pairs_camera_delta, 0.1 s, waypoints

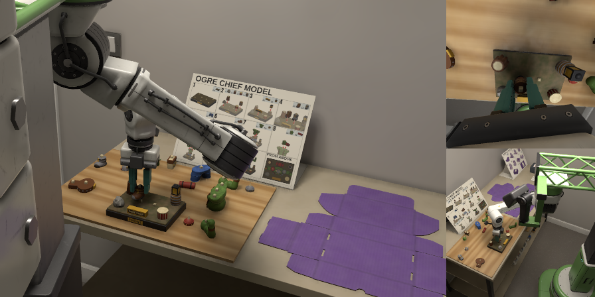R -226 105 1438, -7 90 43, 99 11 -6, 27. Base. Camera 1651, 7 -90 -43

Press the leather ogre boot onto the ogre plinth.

position x=+0 y=+5 z=+2 rotation rx=+0.0 ry=+0.1 rz=+0.0 grip=-4 | base forward=+0 left=+0 turn_left=+0.0
